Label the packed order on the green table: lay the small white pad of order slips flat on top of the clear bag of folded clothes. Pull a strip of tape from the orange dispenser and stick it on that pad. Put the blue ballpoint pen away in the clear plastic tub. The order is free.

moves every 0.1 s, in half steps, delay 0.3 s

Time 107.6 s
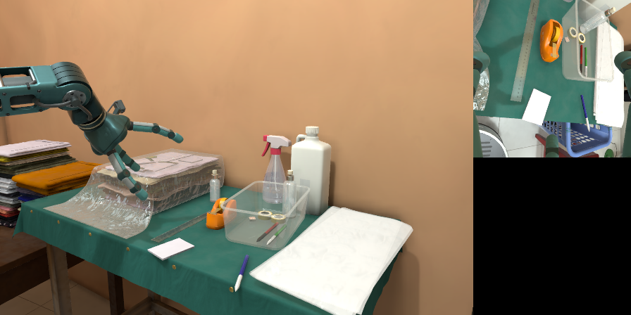C512 R452545432564568537565479427148t500416653i573542653m427542653e375499358

hold
R502502498498498500500t500506500i495497500m505497500
R506504497498496502500t500512500i490494500m510494500
R511508493496492503500t500511500i490494500m510494500
R515512490494488503500t500509500i491495500m509495500
R520516488492486503500t500506500i491495500m509495500
R522516489489486505500t500505500i491495500m509495500
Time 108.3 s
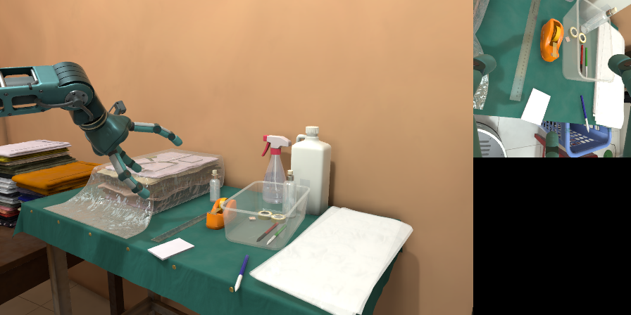C512 R453546432562569537566479428133t500425653i565537653m435537653e375500358

R522518489489484505500t500505500i491495500m509495500
R522518487489484505500t500507500i491495500m509495500
R522518487489484505500t500508500i490494500m510494500
R522516487489484505500t500508500i490494500m510494500
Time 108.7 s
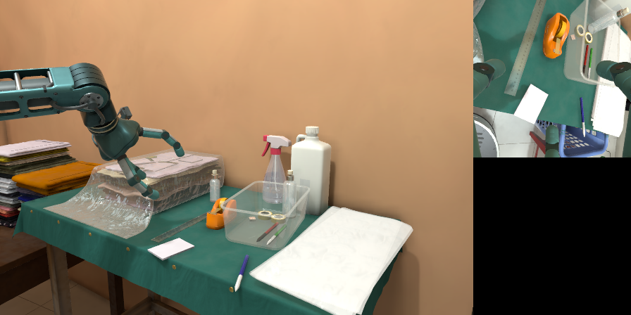C512 R457549430557573539574476436111t500434653i554531653m446531653e379500362

R522516487490484503500t500508500i496498500m504498500
R522516487490484503500t500508500i496498500m504498500
R522518487489484505500t500508500
R522518489489484505500t500499499i497498499m503498499
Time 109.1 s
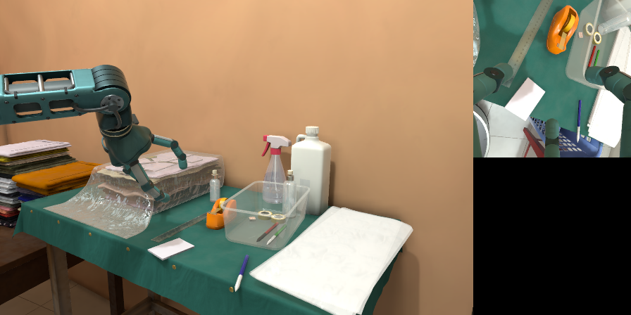C512 R461553427550577540581475447087t500443653i543525653m457525653e386501366

R522516489490486503500t500506499i489493498m511493498
R517514490492486503500t500503500i500500499m500500499
R515512490492488503500t500506500i496498500m504498500
R513510492494490503500t500501500i505503501m495503501
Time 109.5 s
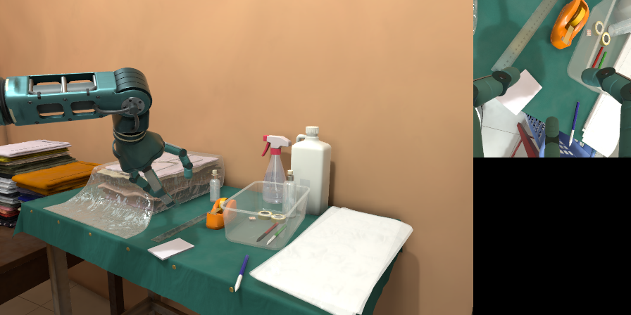C512 R465556424544581540587473459078t500449652i539523652m461523652e393501370

R509506495496494501500
R504502497498496500500
R500502498
hold
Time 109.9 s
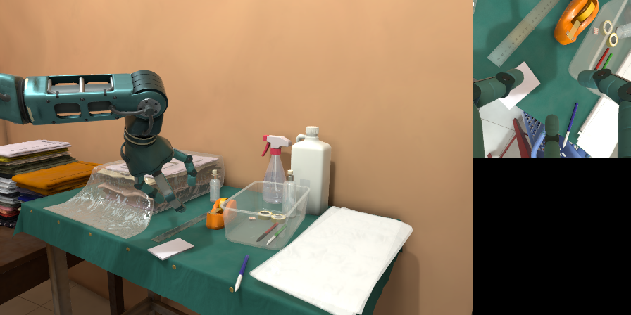C512 R468559423539584539591473468071t500454652i537522652m463522652e399500372

hold
R500504500
R500518500e500518500
R500536500e500536500
R500550500e500546500
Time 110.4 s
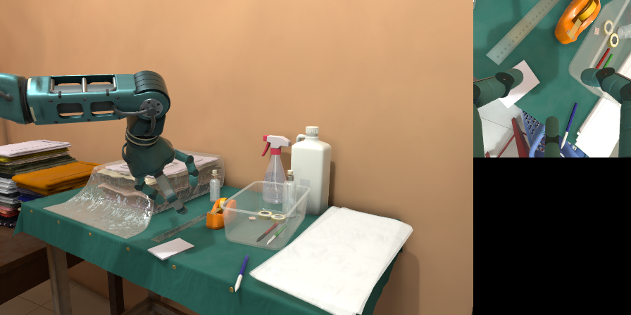C512 R468559422538584539591473469075t500454652i540523653m460523653e400500372

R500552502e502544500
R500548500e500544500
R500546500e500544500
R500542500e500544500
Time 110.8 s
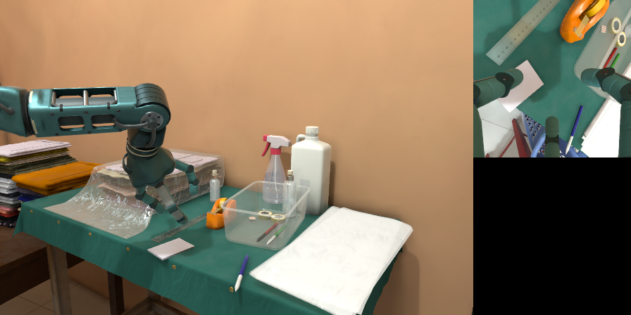C512 R468566422538584539591473469075t500454652i540523653m460523653e401505372

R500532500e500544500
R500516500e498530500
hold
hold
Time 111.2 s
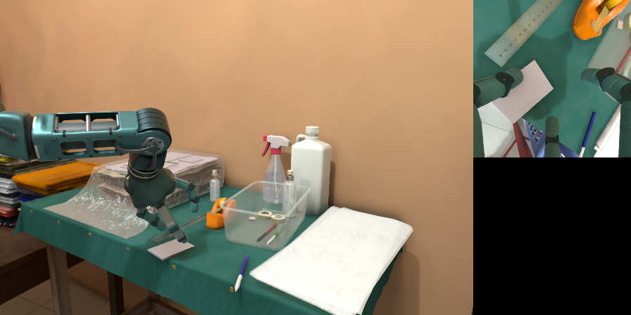C512 R468576422539584539591473469075t500454652i540523653m460523653e401514372

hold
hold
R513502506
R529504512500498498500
